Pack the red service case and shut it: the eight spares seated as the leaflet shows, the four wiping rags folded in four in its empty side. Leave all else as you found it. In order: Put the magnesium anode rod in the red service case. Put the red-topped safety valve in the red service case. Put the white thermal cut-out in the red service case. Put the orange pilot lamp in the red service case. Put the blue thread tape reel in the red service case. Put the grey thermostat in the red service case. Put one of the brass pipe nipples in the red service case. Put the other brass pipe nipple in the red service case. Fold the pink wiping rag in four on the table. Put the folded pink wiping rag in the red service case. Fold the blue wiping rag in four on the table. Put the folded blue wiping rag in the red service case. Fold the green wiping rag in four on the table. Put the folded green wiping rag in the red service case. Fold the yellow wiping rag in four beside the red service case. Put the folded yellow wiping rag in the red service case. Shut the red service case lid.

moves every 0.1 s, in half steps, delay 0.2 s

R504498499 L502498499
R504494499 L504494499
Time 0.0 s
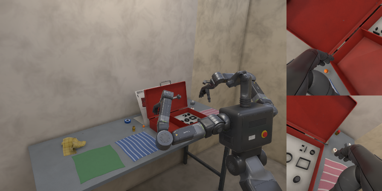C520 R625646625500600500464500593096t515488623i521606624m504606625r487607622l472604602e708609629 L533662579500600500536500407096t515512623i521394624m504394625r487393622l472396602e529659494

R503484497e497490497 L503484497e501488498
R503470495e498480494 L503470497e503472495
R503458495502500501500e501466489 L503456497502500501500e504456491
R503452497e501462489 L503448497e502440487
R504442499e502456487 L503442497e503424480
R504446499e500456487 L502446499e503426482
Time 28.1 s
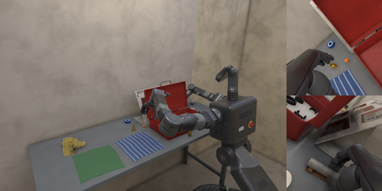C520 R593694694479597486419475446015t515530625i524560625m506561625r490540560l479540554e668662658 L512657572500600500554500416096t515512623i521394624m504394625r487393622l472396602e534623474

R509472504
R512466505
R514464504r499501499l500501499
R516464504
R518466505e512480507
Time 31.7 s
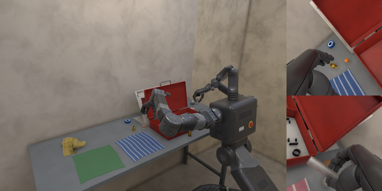C520 R624668670482598505406482527015t516530625i524560625m507560625r490543556l478542551e722665656 L512657572500600500554500416096t515512623i521394624m504394625r487393622l472396602e534623475

R445502441497536497500
R439504441498536499500
R439502441499536498500
R439500441499536498500e379472512
R441500442499534498500e386450510
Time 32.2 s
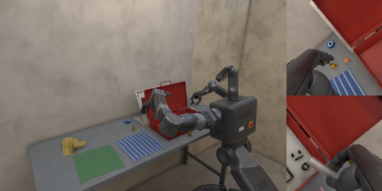C520 R615668656487599508418484555015t516531625i524561625m507561625r490543556l478542551e703665660 L512657572500600500554500416096t515512623i521394624m504394625r487393622l472396602e534623475

R451500454498528499500e412442507
R467502466498520499500e436454502
R485500484498512499500e466472499
R498500494500504500500
hold
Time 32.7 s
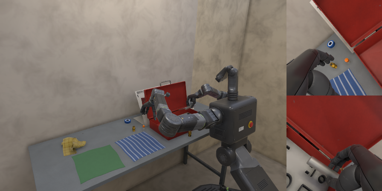C520 R601669643491599510436486576015t516531625i524561626m507561625r490543556l478542551e679656662 L512657572500600500554500416096t515512623i521394624m504394625r487393622l472396602e534623475

hold
hold
R488502495500502500500e488486501
R476508490e479472500
R463512486500504500500e466466497
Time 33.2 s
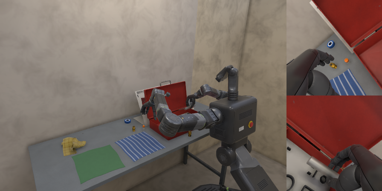C520 R600669642491599511438486578015t516531625i524561626m507561625r490543556l478542551e678655662 L512657572500600500554500416096t515512623i521394624m504394625r487393622l472396602e534623475

R456516484498504501500e458468491
R451518481498506501500e454468491 L502498499
R451518483e453470489
R456522486500504500500e454486486
R461528486499504498500e456504484
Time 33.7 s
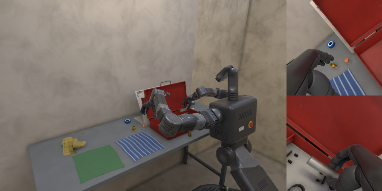C520 R590673638492599510441487580015t516531625i524561626m507561625r490543556l478542551e670648661 L512657572500600500554500416096t515512623i521394624m504394625r487393622l472396602e534623474

R466534489500504500500e464514483
R471538492
R480536495
R489526497
R498512499
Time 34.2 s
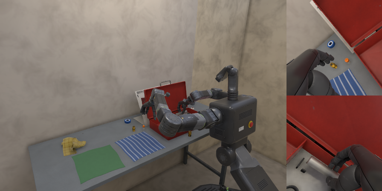C520 R580681635493599510444488582015t516531625i524561626m507561625r490543556l478542551e660648658 L512657572500600500554500416096t515512623i521394624m504394625r487393622l472396602e534623474

hold
R502498499
R502498499
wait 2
R504500501499498502500
R504502501497496505500
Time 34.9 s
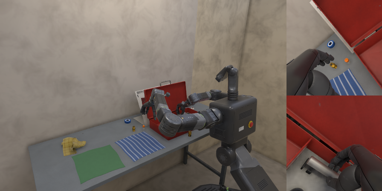C520 R578685635493599510443488582015t516531625i524561626m507561625r490543556l478542551e659650657 L512657572500600500554500416096t515512623i521394624m504394625r487393622l472396602e534623474

R505504503495496506500
R504504501495496506500
R504506501
R504508499
R502508499
